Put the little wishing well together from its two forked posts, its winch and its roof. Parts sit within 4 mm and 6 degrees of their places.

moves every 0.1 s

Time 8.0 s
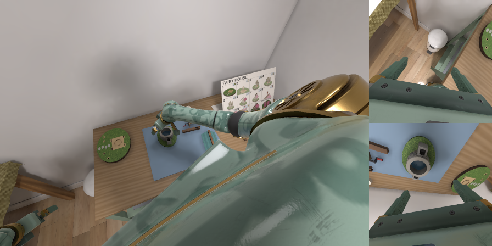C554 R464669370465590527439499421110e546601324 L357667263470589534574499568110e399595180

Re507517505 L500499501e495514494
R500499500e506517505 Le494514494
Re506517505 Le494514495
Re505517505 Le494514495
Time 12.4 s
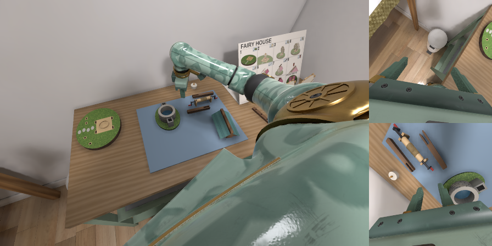C554 R497623387504599517485517403038e557577341 L364608255470589534574499567110e388571165

R541518540493480477496
R539518538492480479500
R535516534492482481500
R526511525494487486500
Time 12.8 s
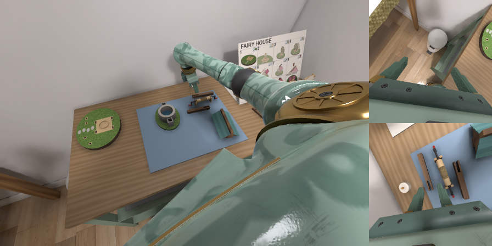C554 R515631404532594509519503402034e546574344 L364608255470589534574499568110e388571165

R516506516496492491500
R508502508
hold
R500500500501499500500
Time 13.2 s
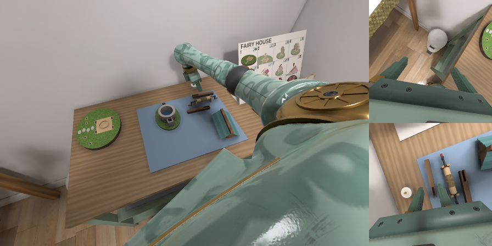C554 R518632408536593508524499403034e541572346 L364608255470589534574499568110e388571165

hold
hold
R503504500
R505510500
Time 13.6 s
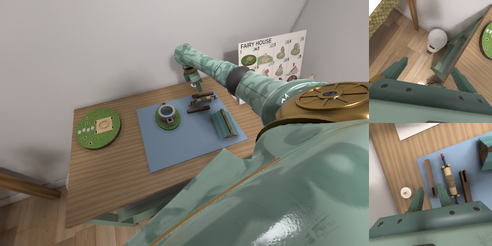C554 R518633408536593509525500403034e542573345 L364608255470589534574499568110e388571165

R508519500
R510525501
R511525502
R509520501
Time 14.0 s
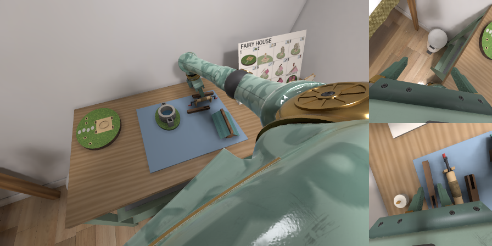C554 R522643408536593508524499403034e541575344 L364608255470589534574499567110e388571165

R506514501
R503508500
R501503500
hold
hold
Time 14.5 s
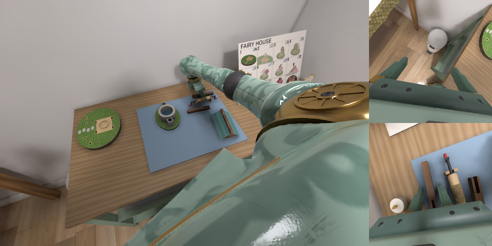C554 R524646408536593509525500403034e540576344 L364608255470589534574499568110e388571165

R500501500500500500466
hold
hold
R501501500
hold
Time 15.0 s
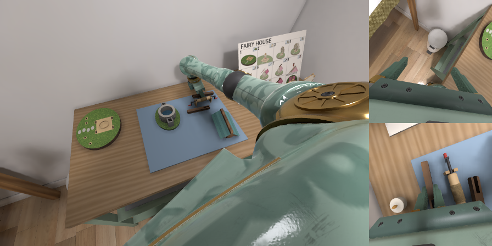C554 R523646408536593509525499403015e540575344 L364608255470589534574499568110e388571165

hold
R501496500
R500491500
R497483499503502501500
R492478496507505503500
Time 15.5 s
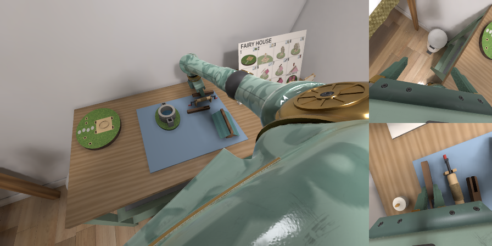C554 R523643408536593510524501403015e543575344 L364608255470589534574499567110e388571165

R486478493513510507500
R480480490517514511500
R475482487520517515500
R471483486522518517500
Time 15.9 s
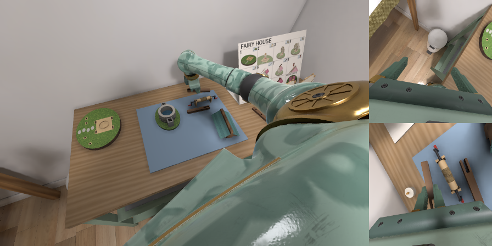C554 R515634404526593526503526404015e555577342 L364608255470589534574499567110e388571165

R470484485522519519500
R470484486521519522500
R471484486520518523500
R471484485519517524500
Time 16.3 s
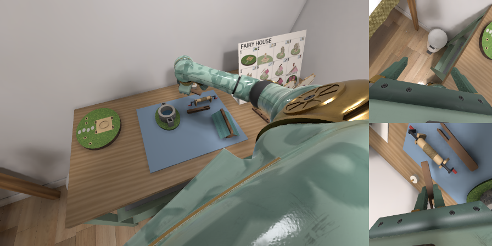C554 R503627399509586550467550420015e562580338 L364608255470589534574499567110e388571165

R470483485518516526500
R470483485516515527500
R470483485515514529500
R471483484514512529500
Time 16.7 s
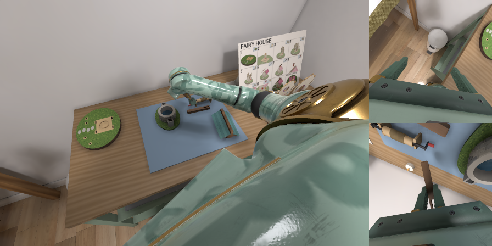C554 R490620392492572569431546444015e563587332 L364608255470589534574499568110e388571165

R471482484513511530500
R471482484512509531500e496518483
R473484485510508530500e495516484
R475488485508506528500
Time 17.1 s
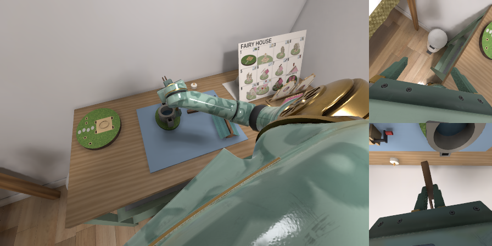C554 R479614387478554581411523460015e561595325 L364608255470589534574499568110e388571165

R481496488506504522500
R488503492505502514500
R494507496503501507500
R498507499
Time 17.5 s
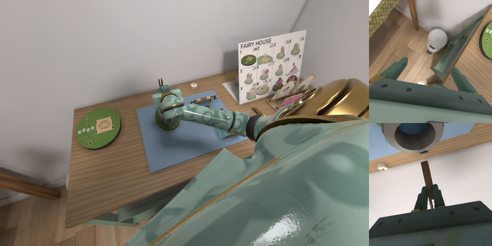C554 R472613382469539587406499467015e559600320 L364608255470589534574499568110e388571165

R500505500
R501502500
hold
hold
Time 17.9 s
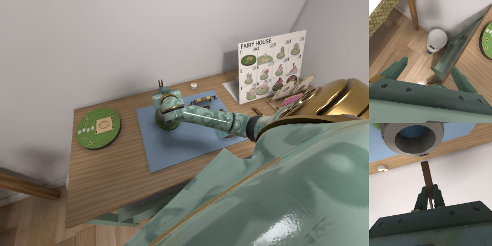C554 R472615382469539587406499467015e559600319 L364608255470589534574499568110e388571165

R500502500
R500504501
R500507501
R500508501
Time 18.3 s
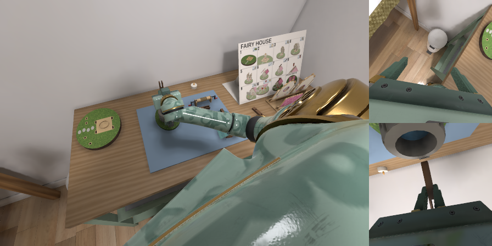C554 R472617383469539587406499467015e559600319 L364608255470589534574499568110e388571165

R499509500
R499508500
R500507500500500499500
R501506500
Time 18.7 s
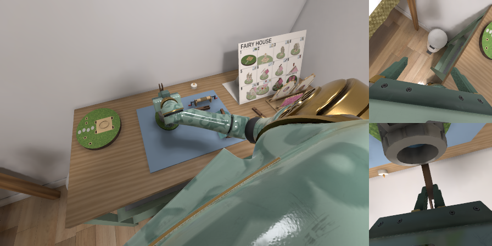C554 R471620383469539587406500467015e559600318 L364608255470589534574499568110e388571165

R501505499
R501504499
hold
hold
hold
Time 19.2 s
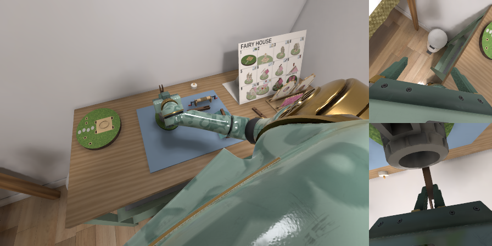C554 R471622383469539587406500467015e559601318 L364608255470589534574499568110e388571165

R500502500
R500505500
R500508500e500499501
R501509499
